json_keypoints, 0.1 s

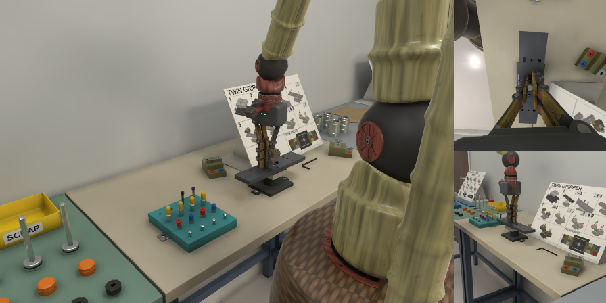R 427 -307 93, 0 0 -100, 100 -7 0, 8. Camera -35 507 504, 55 -74 -38, -80 -60 1
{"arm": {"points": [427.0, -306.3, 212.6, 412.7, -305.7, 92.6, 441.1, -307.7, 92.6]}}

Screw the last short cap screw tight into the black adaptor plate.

{"arm": {"points": [427.7, -307.7, 212.8, 420.3, -302.9, 92.7, 436.8, -314.1, 92.9]}}
